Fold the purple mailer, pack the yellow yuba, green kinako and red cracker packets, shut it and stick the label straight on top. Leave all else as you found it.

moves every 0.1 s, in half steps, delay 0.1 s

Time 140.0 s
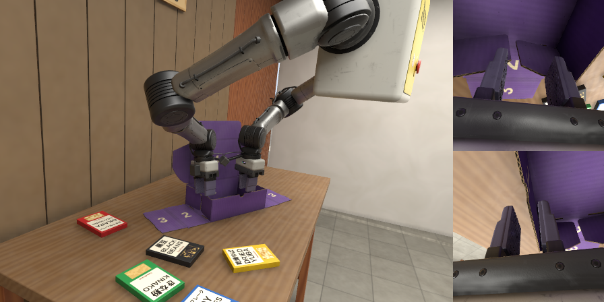C512 R526583487499600500442500582025e565509552 L489589482510599487561483423047e469509416

R540486550500538500500
R544494555500540500500
R544494555500540500500e564490539
R544494555500540500500e565488536
R542496556500540500500e567488532
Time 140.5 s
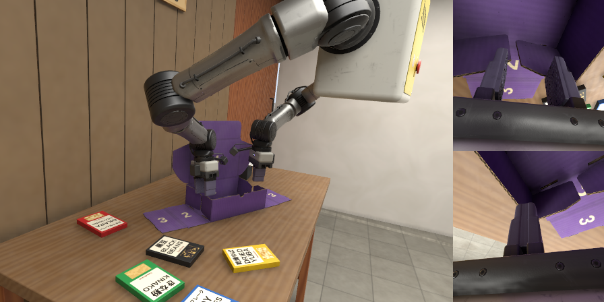C512 R537579501499600500474499596000e581507563 L489589482510599487561483423047e469509416

R542500556499540498500
R542502556499540498500
R542504556500540500500
R542506556500540500500
R540508557500540500500
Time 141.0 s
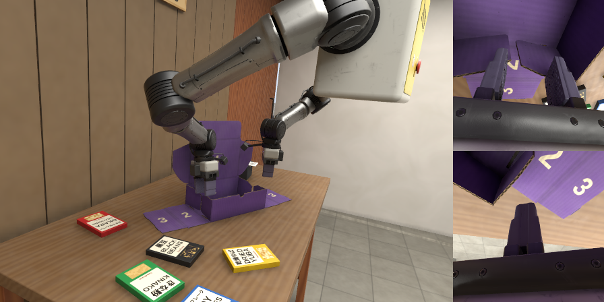C512 R549579517500600500514500599000e603503571 L489589482510599487561483423047e469509416

R540508557500540500500
R541508559500540500500e561478512
R540508557500540500500
R539508558500540500500
R540508557500540500500
